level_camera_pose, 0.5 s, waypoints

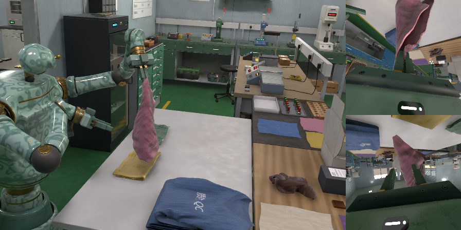R -244 541 1325, 87 42 25, -33 13 93, 43. L -99 366 1422, 28 85 -45, 84 1 55, 3. Base. Camera 1599, 2 34 94, 100 -5 0
R439635581587542525467513593043 L475591606528585455584501555003 B500500500

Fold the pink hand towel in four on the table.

R438636581586542528464511593043 L476591607530589467592483537000 B500501500
